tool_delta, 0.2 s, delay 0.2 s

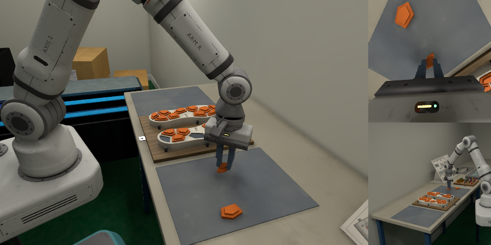R 116 414 505, 1 100 0, -92 0 40, 17. Base. Camera 456, 1 50 87, 100 -2 0

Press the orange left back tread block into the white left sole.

R477584469498500571496 B500500500
